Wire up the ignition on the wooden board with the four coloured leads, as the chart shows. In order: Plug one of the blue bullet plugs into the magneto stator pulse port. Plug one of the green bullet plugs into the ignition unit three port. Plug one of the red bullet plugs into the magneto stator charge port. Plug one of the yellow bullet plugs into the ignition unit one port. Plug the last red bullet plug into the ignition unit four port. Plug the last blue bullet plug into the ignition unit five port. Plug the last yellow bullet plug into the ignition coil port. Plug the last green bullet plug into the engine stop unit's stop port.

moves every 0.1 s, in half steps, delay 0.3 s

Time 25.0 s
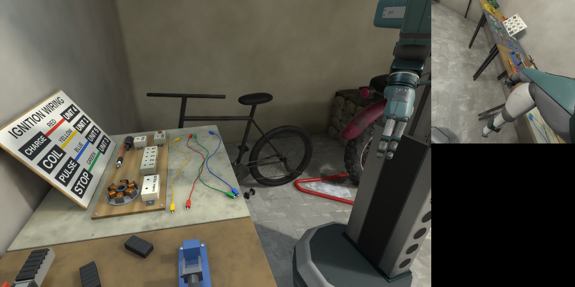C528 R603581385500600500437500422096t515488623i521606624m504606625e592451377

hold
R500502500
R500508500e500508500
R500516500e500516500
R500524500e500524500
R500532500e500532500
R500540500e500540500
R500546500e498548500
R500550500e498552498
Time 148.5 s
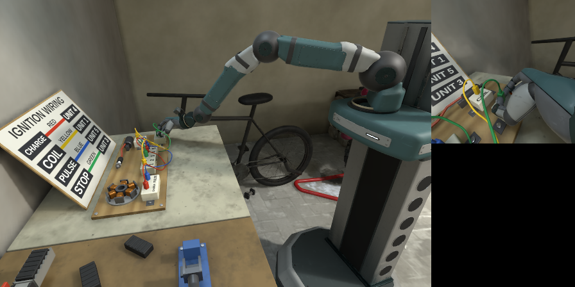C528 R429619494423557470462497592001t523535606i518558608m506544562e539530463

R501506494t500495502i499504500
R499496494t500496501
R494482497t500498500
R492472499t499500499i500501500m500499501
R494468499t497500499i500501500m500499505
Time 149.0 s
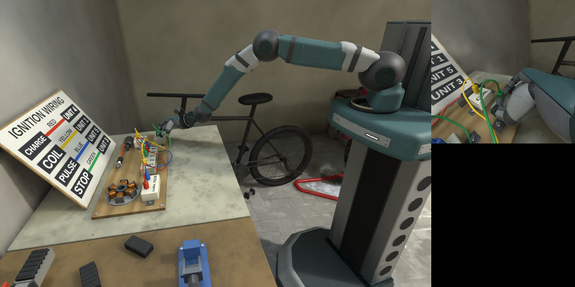C528 R430619494424558469462499592007t523531607i518562608m507545563e540529462

R496476498t496499500m500500506
R496486498t496499500m500500506
R498494500m499500506
Rm499499505
Rm500500502
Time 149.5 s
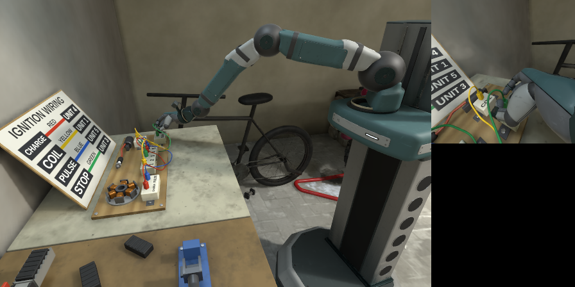C528 R428613493424557469462499592008t519531606i518563608m507544569e541525462

Rm500500502
Rt500505500i501495500
hold
R502500502i500495500
R504500502i500497500
R504500502
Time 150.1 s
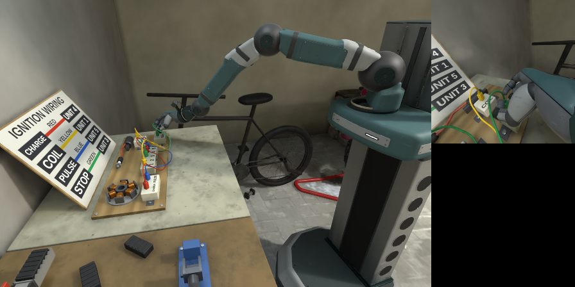C528 R428613493424557469462499592003t518534606i519560608m506543574e541525462

Rt499501500
Rt500500499i501497499m500500499
R500506498t500501500i500499500m500501500
R498514498t500502498i500497498m500500499
R496516498t500501500i500501500m500500501
R498514498i500501501
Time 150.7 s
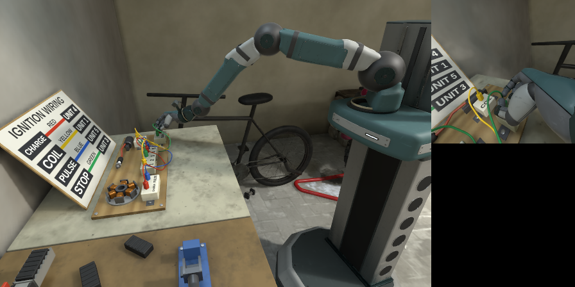C528 R429613494424557469462499592000t518536606i519556608m506543574e541525462

R502518498t499500501
R504522498t498499502i499502501
R504526498
R504528498
R504528498i499502502
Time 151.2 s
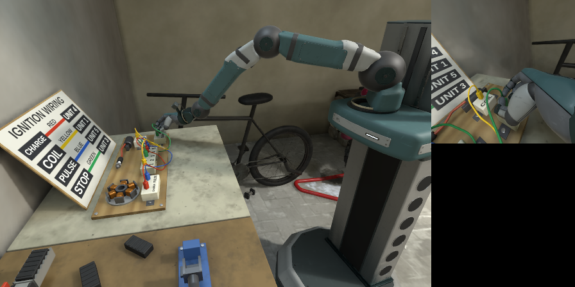C528 R428615493424557469462499592000t519538605i519556607m506543574e540527462

R504528498t498500500i499500501m500500499
Rt498502499i500498500m500500497
Rt499504498i501496499
R504526498
R502512500t498501499i499499500
R498498500t498496500i499504501m500500501
R504490504t498493503i499507502m500500502
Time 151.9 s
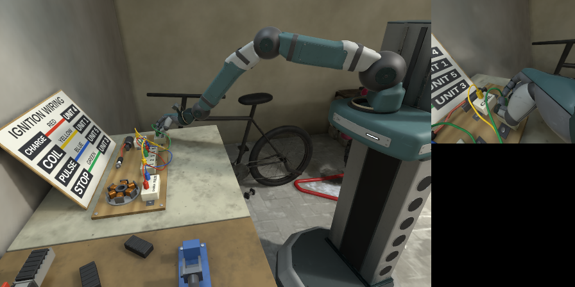C528 R428615493423557469462498592000t520538605i520556606m506544572e540528462

R515484507498502500500t498493503i498508502
R525476508t499496501i499505501m500500502
R527470510500502500500t499495499i499505500
R521448508502500496500t499491500i499508499
R514430503503498494500i499507500
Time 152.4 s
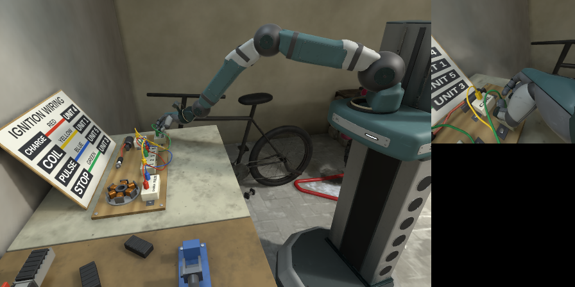C528 R430613494424557470463500593007t518531608i518563608m506543573e542522462

R527434489503496492500t499495500
R544450480503496490500t500499499
R561470470503494488500
R573486465505494487500
R577496463505494489500
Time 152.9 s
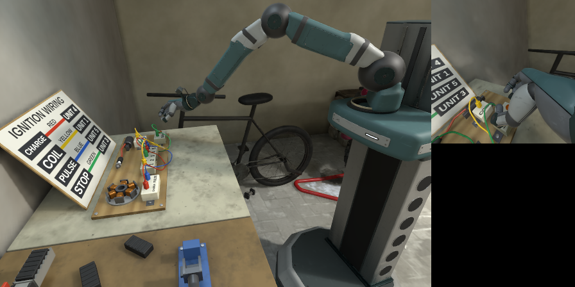C528 R438599495427562470462499592020t516522607i517571608m506543574e549506461

R573498463503494490500
R556498471501496492500
R534500481501496494500
R515502491
hold
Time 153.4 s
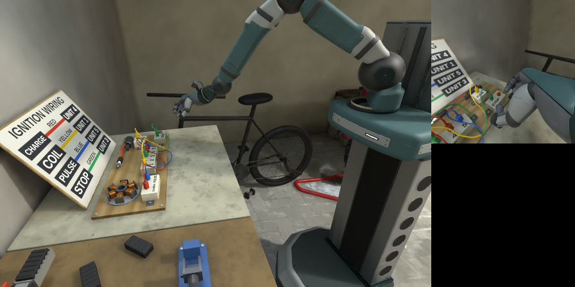C528 R457595486435569470458500591020t517522606i517571608m506543574e557492457

R500500498
hold
hold
hold
hold
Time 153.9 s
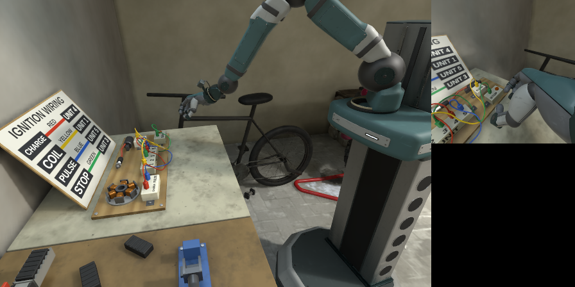C528 R460596484436571469456500590020t517522606i517571608m506543574e558491456

hold
hold
hold
hold
hold
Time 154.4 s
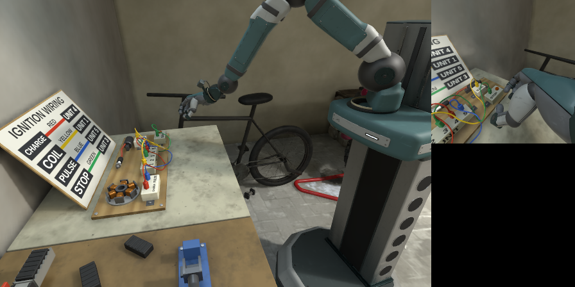C528 R460596484436571469456500590020t517522606i517571608m506543574e558491456

done
